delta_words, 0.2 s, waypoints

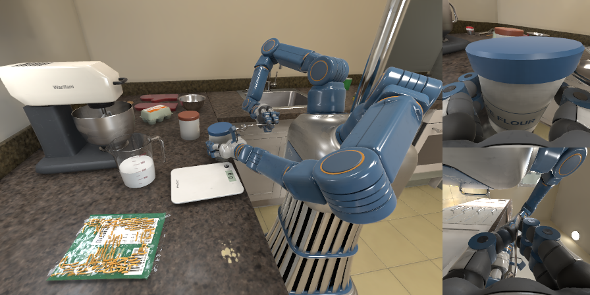R 200 317 751, 24 1 -97, 0 -100 -1, 0, tips 0 -11 114, 15 10 120, -15 9 119. L 1 376 699, -56 13 82, 81 -15 57, 86, tips 0 56 116, 16 -50 117, -15 -55 117. Camera 1343, 0 50 87, 100 0 0

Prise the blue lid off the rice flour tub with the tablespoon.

R left 8 up 45 near 2 tipaway 2 tipright 15t499514490i504479485m500482487 L near 1 tipnear 1 close 15t500478499i500518498m500517500
